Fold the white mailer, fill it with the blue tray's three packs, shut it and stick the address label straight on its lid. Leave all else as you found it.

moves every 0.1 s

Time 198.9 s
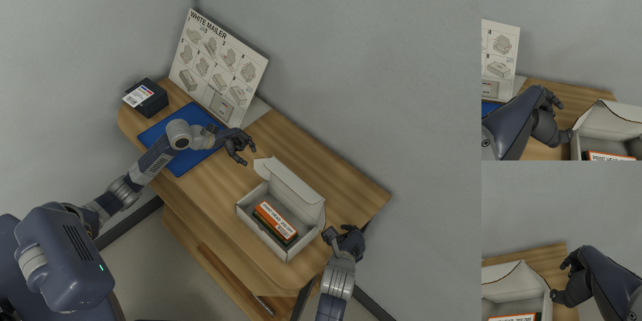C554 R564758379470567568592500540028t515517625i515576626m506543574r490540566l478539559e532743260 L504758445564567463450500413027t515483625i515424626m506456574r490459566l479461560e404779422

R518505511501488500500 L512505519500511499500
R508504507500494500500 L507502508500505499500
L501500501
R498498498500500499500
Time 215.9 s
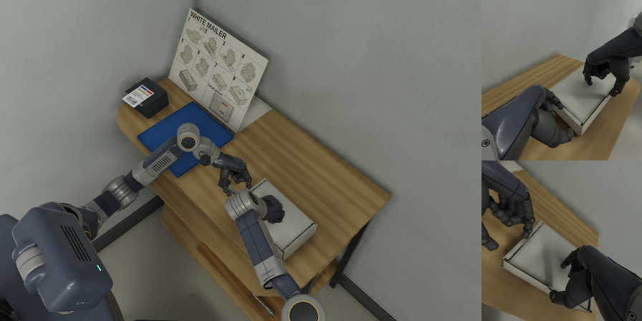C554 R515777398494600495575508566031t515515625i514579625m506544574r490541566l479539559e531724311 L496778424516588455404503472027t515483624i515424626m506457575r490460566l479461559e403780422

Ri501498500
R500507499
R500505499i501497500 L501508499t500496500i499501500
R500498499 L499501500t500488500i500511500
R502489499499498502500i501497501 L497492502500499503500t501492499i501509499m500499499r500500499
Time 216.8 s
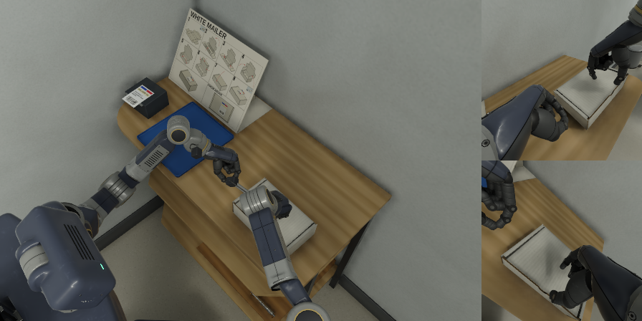C554 R519772398488599493562513578031t515515625i515578625m506544574r490541566l479539560e533725306 L488771430519590461406506467000t516458620i517449620m506457571r490460563l479461557e397778424

R514494501502483506500 L458490529508493495500t499510504i498489505m500500501r500499501l500500501
R515494502502482506500e503511493 L458489529508493495500t499512504i498487505m500500502r500500502l500500502
R515494501502482506500 L459489528508493494500m500500501r500500502l500500501
R514494501502482505500 L459490528509493494500
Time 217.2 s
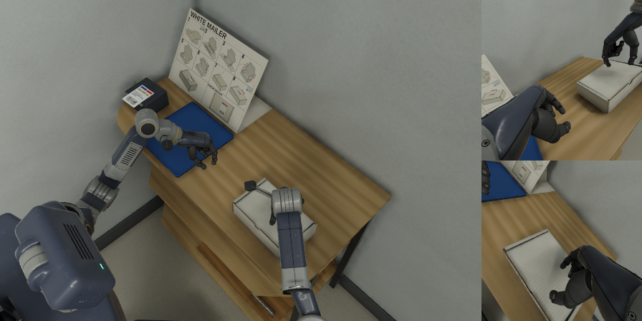C554 R525769399481598491537515592031t515515625i515578625m506544574r490541566l479539560e534730302 L470766444531592475411519458009t515470624i515436626m506457574r490460565l479461559e385782422

R514495500502482505500 L458490528509493495500
R514495501502482505500 L458489528508493495500e477504493
R514495501502482506500 L459491528508493494500e478505491
R513495501502484505500 L459492528509493494500e481506489
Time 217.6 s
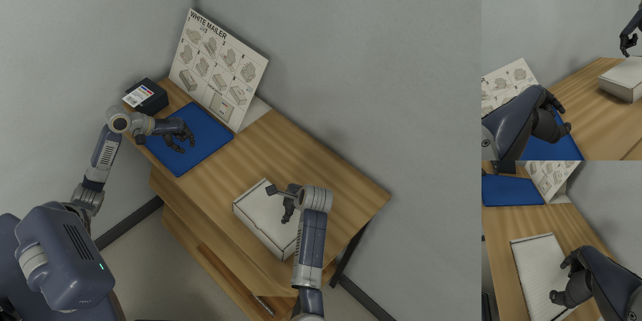C554 R531767400475596488510515598031t515515625i515578625m506544574r490541566l479539560e534735306 L452762458541591491418532452010t515471624i515435626m506457574r490460566l479461559e374785418

R508496500501490503500 L459495528509492495500e484507489
L459498528508492495500
L459500528508493494500
L459501528509493494500
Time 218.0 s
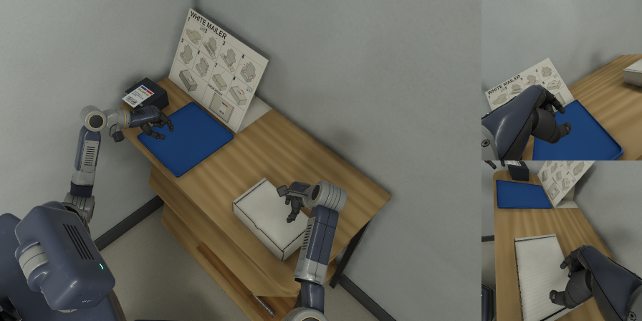C554 R533766400474596487500514599031t515515625i515578625m506544574r490541566l479539560e533735308 L434761471549587508427545448010t515471624i515435626m506457574r490460566l479461559e368788412

L459502528509493494500
L459503528509493494500
L460503528508492495500
L460503528508492495500e493503493
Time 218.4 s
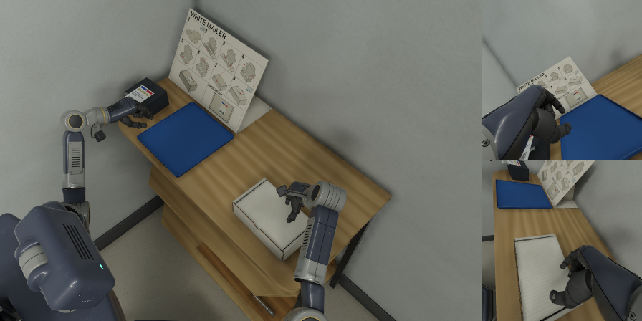C554 R533766400474596487501514599031t515515625i515578625m506544574r490541566l479539560e533735308 L416762485555580524438558447010t515471624i515435626m506457574r490460566l479461559e366791408

L460503527509493494500e493501494
L459503527509493494500
L460503528509492494500
L460502528509492494500
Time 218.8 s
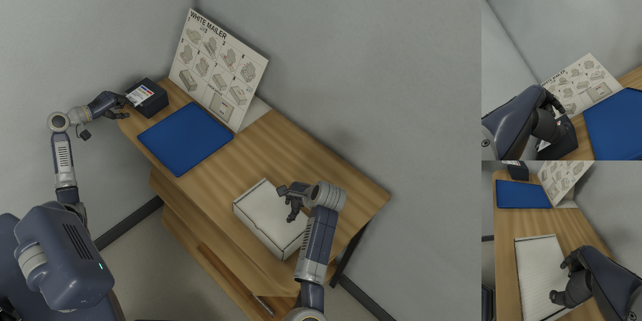C554 R533766400474596487501514599031t515515625i515578625m506544574r490541566l479539560e533735308 L398763498558571541450570450010t515471624i515435626m506457574r490460566l479461559e363792406

L460502528509492495500
L463502526508493495500
L478501515505496497500
L493500503502498499500
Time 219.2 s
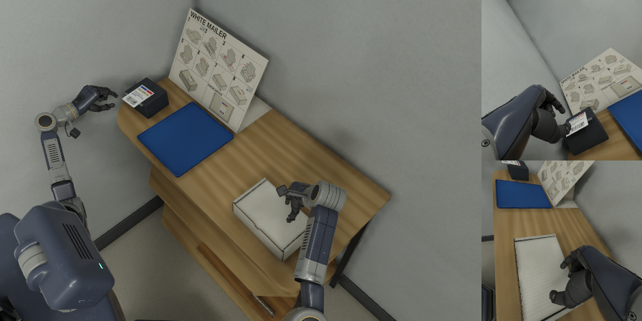C554 R533766400474596487501514599031t515515625i515578625m506544574r490541566l479539560e533735308 L384764509558562553459578453010t515471624i515435626m506457574r490460566l479461559e362789409

hold
L501499498
hold
hold
L501499498
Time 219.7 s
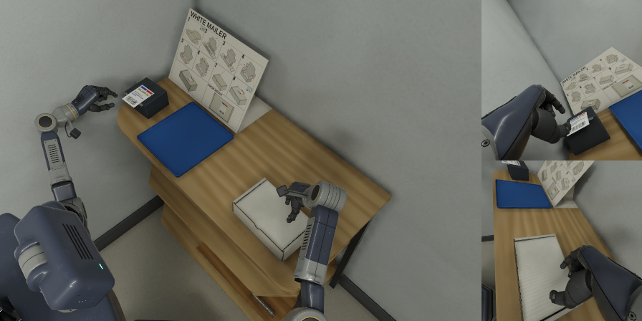C554 R533766400474596487501514599031t515515625i515578625m506544574r490541566l479539560e533735308 L383764510558561554460579454010t515471624i515435626m506457574r490460566l479461559e363790408

hold
hold
R500499498
hold
hold
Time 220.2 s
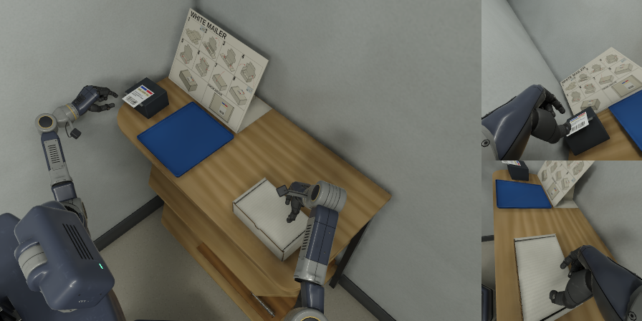C554 R533766400474596487501514599031t515515625i515578625m506544574r490541566l479539560e533735308 L384764509558561554460579454010t515471624i515435626m506457574r490460566l479461559e363790408

L501507500505501495500
L501515502510501491500
L502520503512500489500
L502519503513500489500
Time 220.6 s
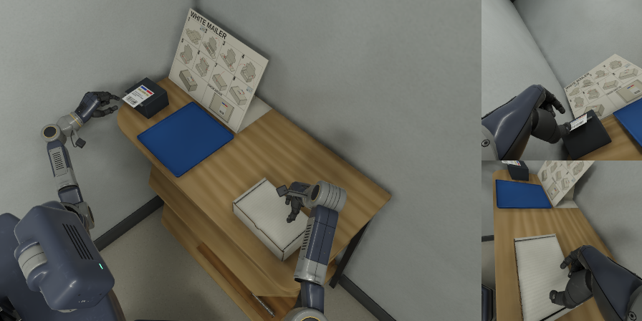C554 R533766400474596487501514599031t515515625i515578625m506544574r490541566l479539560e533735308 L385771511565545561471589466010t515471624i515435626m506457574r490460566l479461559e368793406

L502519502513500489500
L502519502512500490500
L503517504510500491500
L505511506509500492500
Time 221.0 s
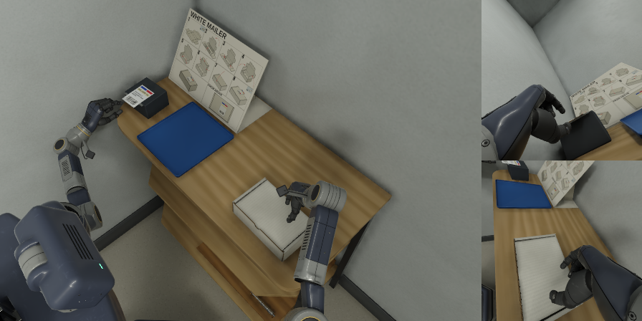C554 R533766400474596487501514599031t515515625i515578625m506544574r490541566l479539560e533735308 L386778513571524567485597482010t515471624i515435626m506457574r490460566l479461559e373795407

L507507508507500494500
R500500498 L508504509504500497500
L509500508502500498500
L508499507502500499500
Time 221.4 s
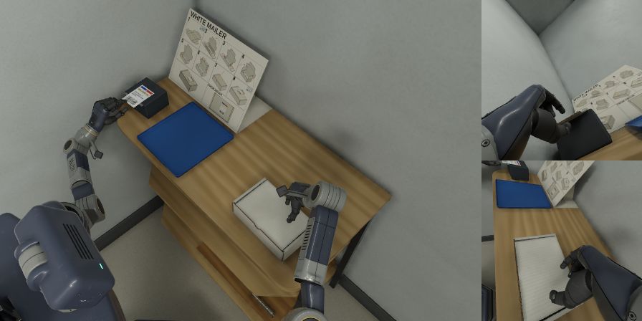C554 R533766400474596487501514599031t515515625i515578625m506544574r490541566l479539560e533735308 L390779518572516568490599488010t515471624i515435626m506457574r490460566l479461559e375791411

L508499507502500499500
L507499507501500499500
L504499504
hold
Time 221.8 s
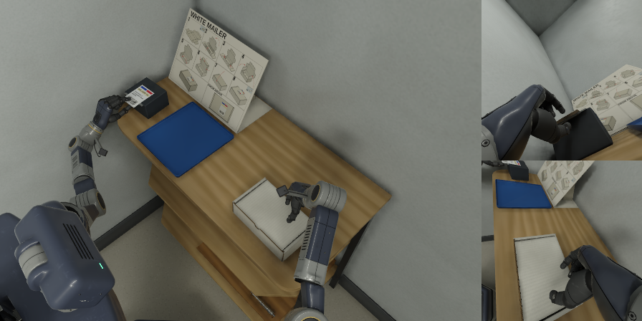C554 R533766400474596487501514599031t515515625i515578625m506544574r490541566l479539560e533735308 L392779520572514568491599489010t515471624i515435626m506457574r490460566l479461559e376788415

hold
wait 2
Lt499495500i500505500
hold
Lt500495500i501506500
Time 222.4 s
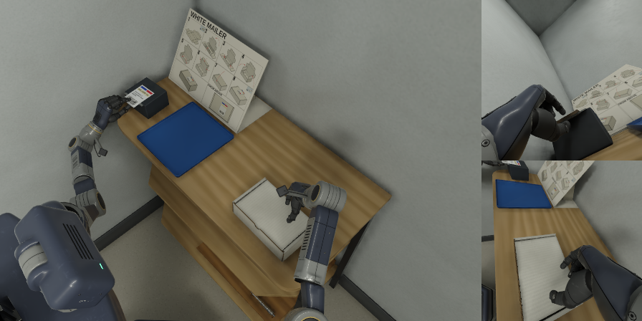C554 R533766400474596487501514599031t515515625i515578625m506544574r490541566l479539560e533735308 L392779520572514568491599489004t515467624i515439626m506457574r490460566l479461559e376788415

Lt501496500i501506500
Lt501496500i501506500
Lt500496500i500506500
Lt500496500i501506499
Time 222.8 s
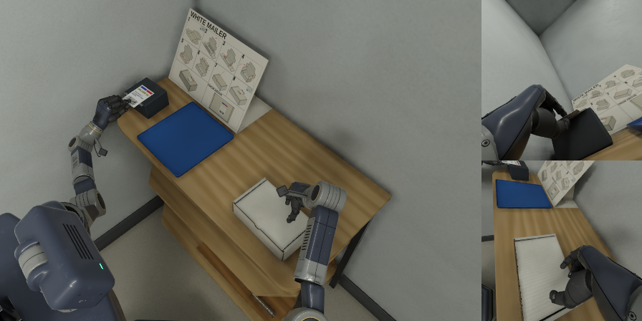C554 R533766400474596487501514599031t515515625i515578625m506544574r490541566l479539560e533735308 L392779520572514568491599489000t515462624i516445626m506457574r490460566l479461559e376788415

Lt499496500i500503499
Lt500496500
hold
Lt500496498i501508498m500500499r500500499
Lt501491496i502514495m500500497r500500497l500500498
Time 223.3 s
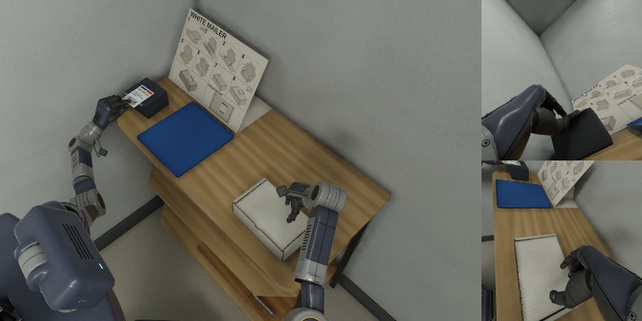C554 R533766400474596487501514599031t515515625i515578625m506544574r490541566l479539560e533735308 L392779520572514568491599489000t515459624i516446626m506457574r490460566l479461559e376788415

Lt501487494i503517493l501500497
Li503515494m500500497r500500497
Lm500500497r500500497l501499497
L499499497m500500497
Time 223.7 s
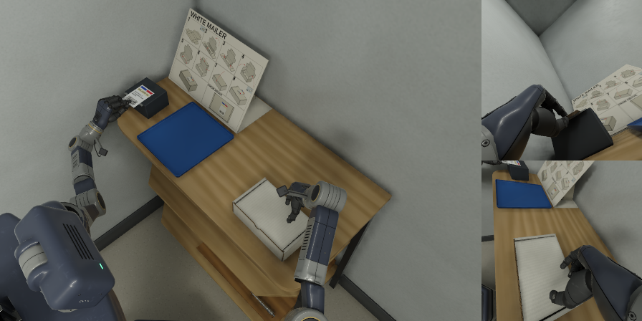C554 R533766400474596487501514599031t515515625i515578625m506544574r490541566l479539560e533735308 L392779521572514568491599489000t515459623i518448626m506457570r491460562l479461556e376788415

L498498496t501488496m500500497r500500497l500500498
L497496494i501515494m500500497r500500497l500500498
L496495492m500500497l500500498e496505495
L495494491t502488495m500500497r499499497l500499498
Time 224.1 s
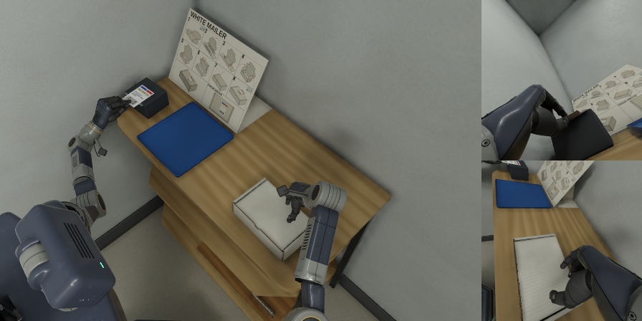C554 R533766400474596487501514599031t515515625i515578625m506544574r490541566l479539560e533735308 L392779520572514568491599489000t515459624i517448626m506457567r491460559l479460554e375789414

L493489491500500500500
L494482493498500502500t503487495i502513495m500499498l500499499
L498478496497500503500
L499477497497500503500r500499499l500499499
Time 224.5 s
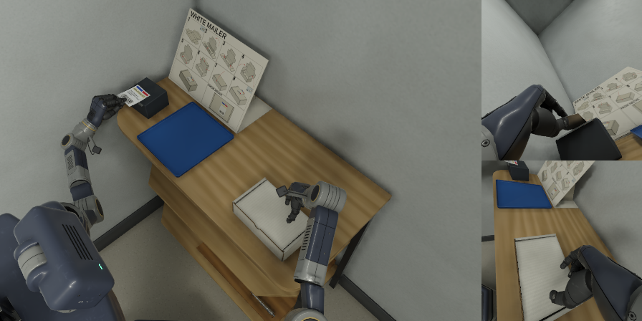C554 R533766400474596487501514599031t515515625i515578625m506544574r490541566l479539560e533735308 L389772517571518568488598486000t514459624i517449625m506456563r490459557l478459552e374792411

L498482497498500502500
hold
L500497498m500499499r500498499
hold
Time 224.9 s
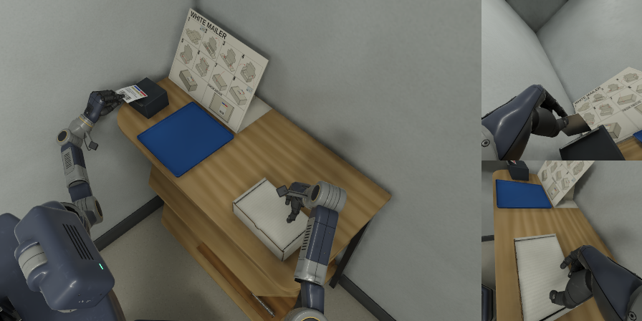C554 R533766400474596487501514599031t515515625i515578625m506544574r490541566l479539560e533735308 L389768517571521567486598484000t514459624i517449625m506455563r490458556l478458551e374792410

hold
hold
R509499488 L504489488
R518499479 L509481477
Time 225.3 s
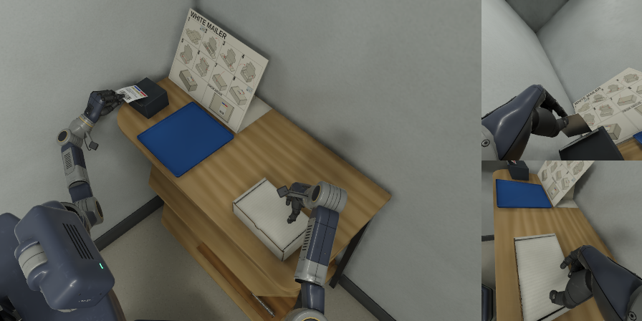C554 R535766398474596487501514599031t515515625i515578625m506544574r490541566l479539560e534736307 L390766516571520567487598484000t514459624i517449625m506455562r490457556l478458551e374793409

R521500474 L519485467500501500500
R519500476e504500485 L528493462
R512499486 L532499461500501500500e513523465
R504499495 L533499460500502500500e512520465
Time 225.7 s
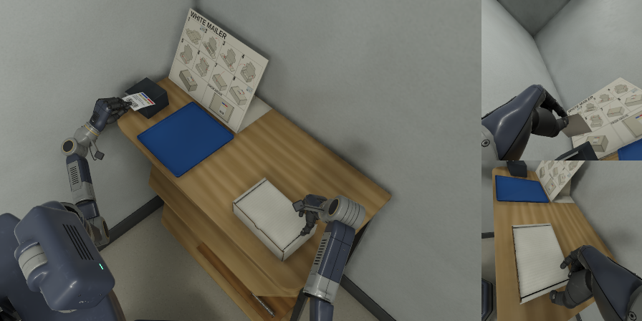C554 R543766390474596487501514599031t515515625i515578625m506544574r490541566l479539560e535736300 L401762500571521567486598484000t514459624i517449625m506455562r490457556l478458551e380803396

L532499460t504487496e513517465
L533499460500502500500
L533499460
L533499460
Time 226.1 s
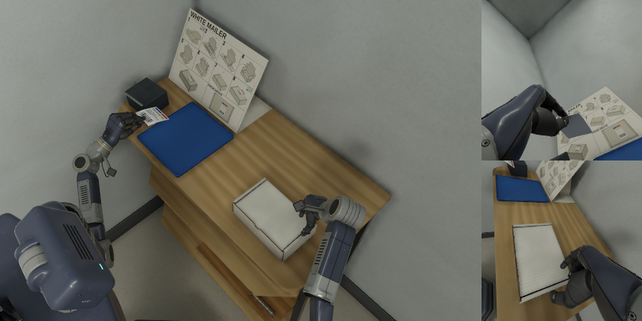C554 R543766390474596487501514599031t515515625i515578625m506544574r490541566l479539560e535736300 L416762483573522565485598484000t515459624i517449625m506455562r490457556l478458551e385809380

L532499460500502500500
L532499460
L533499461
L534499462500502500500
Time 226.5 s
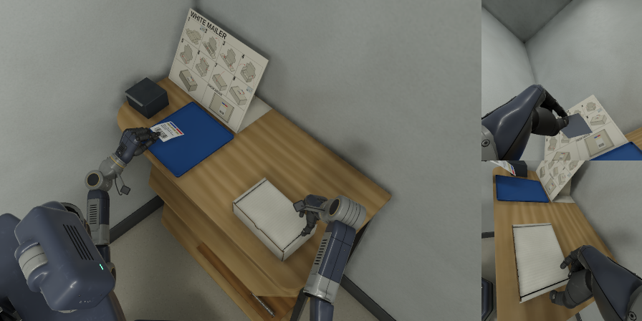C554 R543766390474596487501514599031t515515625i515578625m506544574r490541566l479539560e535736300 L428762467574522564485598484000t515459624i517449625m506455562r490457556l478458551e389812363

L535500464
L537501466
L538501468500502500500
L539501469
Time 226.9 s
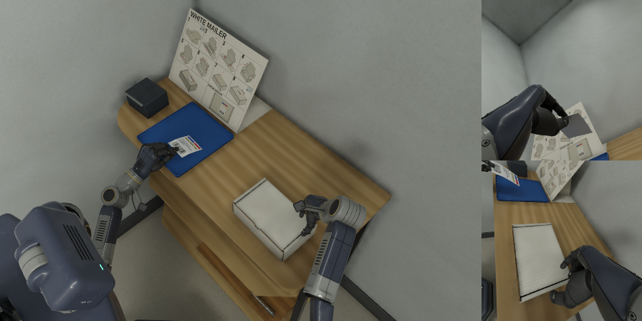C554 R543766389474596487501514599031t515515625i515578625m506544574r490541566l479539560e535736300 L445763452575522563485597484000t515459624i517449625m506455562r490457556l478458551e388810349

L540501469t505487495
L541501469500501501500
L540501470500502501500
L540501470e496500499
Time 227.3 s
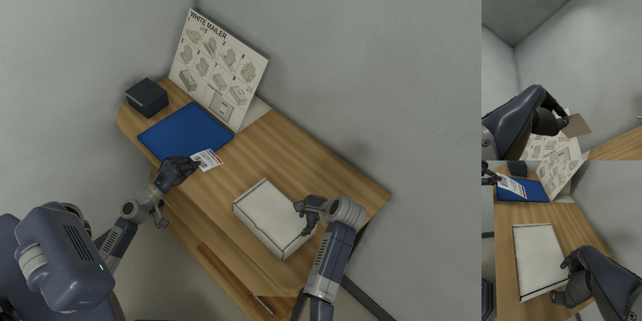C554 R543766389474596487501514599031t515515625i515578625m506544574r490541566l479539560e535736300 L465763437576523561483597484000t515459624i517449625m506455562r490457556l478458551e384809344

L539501471500501500500
L536501473500501500500
L532502476
L527502479500501500500
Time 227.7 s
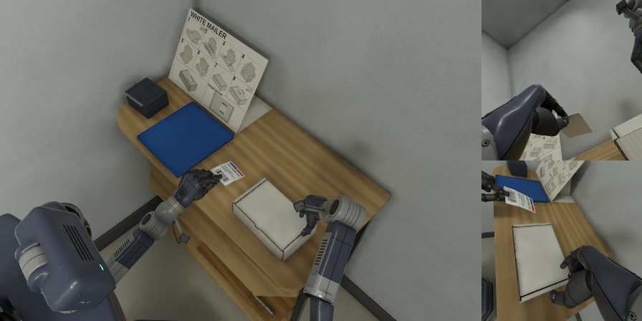C554 R543766389474596487501514599031t515515625i515578625m506544574r490541566l479539560e535736300 L482764425576524560483597484000t515459624i517449625m506455562r490457556l478458551e386809343

L525500480
L528501477500502500500
L534500473e530487473
L539500470e536480466
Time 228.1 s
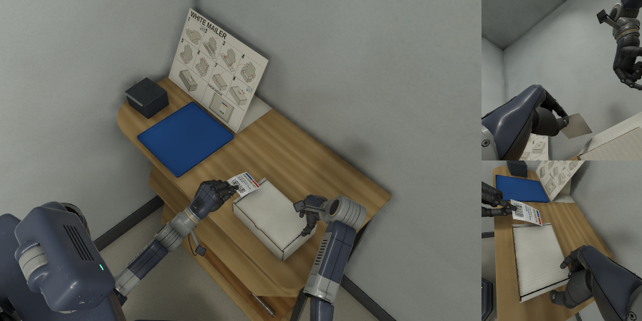C554 R543766389474596487501514599031t515515625i515578625m506544574r490541566l479539560e535736300 L493765417577524559482597484000t515459624i517449625m506455562r490457556l478458551e397805333

L540500469500502500500e539473462
L536502470e537467461
L531504472e531463464
L526506474
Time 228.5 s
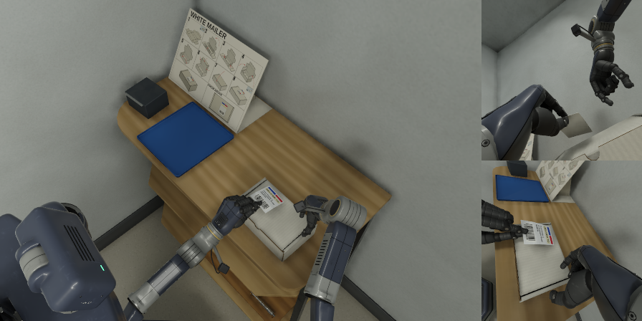C554 R543766389474596487501514599031t515515625i515578625m506544574r490541566l479539560e535736300 L512766403578524558482597484000t515459624i517449625m506455562r490457556l478458551e413791316

L522508475499501501500
L515507481
R498499500 L506503491
hold
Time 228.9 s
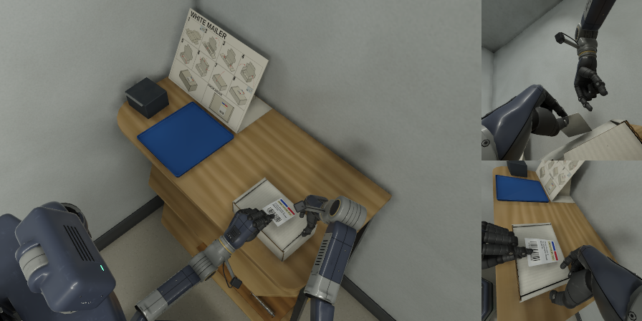C554 R543766389474596487501514599031t515515625i515578625m506544574r490541566l479539560e535736300 L519768395578525557481597483000t515459624i517449625m506455562r490457556l478458551e418781310

L498500500
hold
hold
hold
R498499501 L497500501
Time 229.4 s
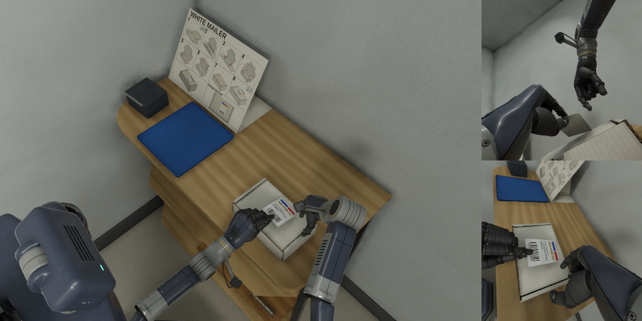C554 R543766389474596487501514599031t515515625i515578625m506544574r490541566l479539560e535736300 L519769395578526557481597483000t515459624i517449625m506455562r490457556l478458551e418782310

hold
hold
hold
R489501505 L498500500496499497500
